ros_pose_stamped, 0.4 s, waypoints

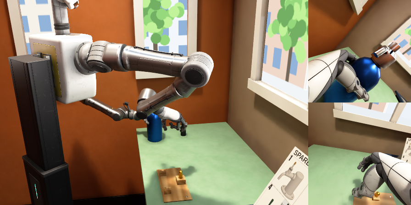R 413 -324 989, 31 24 -92, 60 -80 0, 62, tips 12 12 134, 26 90 135, 7 90 135, -11 43 71. L 590 -5 894, -8 -98 -17, -100 8 0, 90, tips 9 5 135, 25 -101 136, 7 -102 136, -11 -103 131. Base. Camera -555 -1196 1564, 66 68 -32, 71 -70 -3
right_pose: {position: {x: 0.4131, y: -0.3244, z: 0.9893}, orientation: {x: -0.931, y: -0.307, z: -0.188, w: 0.064}}
right_gripper: {position: 0.0621}
right_thumb: {thumb_x: 0.0122, thumb_y: 0.0117, thumb_z: 0.1339}
right_index: {index_x: 0.0257, index_y: 0.0901, index_z: 0.1351}
right_middle: {middle_x: 0.0068, middle_y: 0.0899, middle_z: 0.1352}
right_ring: {ring_x: -0.0107, ring_y: 0.0435, ring_z: 0.0710}
left_pose: {position: {x: 0.5899, y: -0.0052, z: 0.8944}, orientation: {x: 0.521, y: -0.561, z: 0.436, w: 0.474}}
left_gripper: {position: 0.0898}
left_thumb: {thumb_x: 0.0095, thumb_y: 0.0046, thumb_z: 0.1345}
left_index: {index_x: 0.0251, index_y: -0.1008, index_z: 0.1355}
left_middle: {middle_x: 0.0067, middle_y: -0.1019, middle_z: 0.1356}
left_ring: {ring_x: -0.0111, ring_y: -0.1030, ring_z: 0.1314}
base: {forward: 0.0000, left: 0.0000, turn_left: 0.000}

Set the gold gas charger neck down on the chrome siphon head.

right_pose: {position: {x: 0.3122, y: -0.4267, z: 0.9291}, orientation: {x: -0.947, y: -0.160, z: -0.272, w: 0.050}}
right_gripper: {position: 0.0620}
right_thumb: {thumb_x: 0.0121, thumb_y: 0.0118, thumb_z: 0.1339}
right_index: {index_x: 0.0256, index_y: 0.0905, index_z: 0.1353}
right_middle: {middle_x: 0.0068, middle_y: 0.0901, middle_z: 0.1350}
right_ring: {ring_x: -0.0107, ring_y: 0.0438, ring_z: 0.0703}
left_pose: {position: {x: 0.5875, y: -0.0054, z: 0.8917}, orientation: {x: 0.521, y: -0.561, z: 0.436, w: 0.473}}
left_gripper: {position: 0.0747}
left_thumb: {thumb_x: 0.0135, thumb_y: -0.0270, thumb_z: 0.1375}
left_index: {index_x: 0.0231, index_y: -0.0766, index_z: 0.1352}
left_middle: {middle_x: 0.0061, middle_y: -0.0905, middle_z: 0.1347}
left_ring: {ring_x: -0.0115, ring_y: -0.0986, ring_z: 0.1316}
base: {forward: 0.0000, left: -0.0001, turn_left: 0.000}
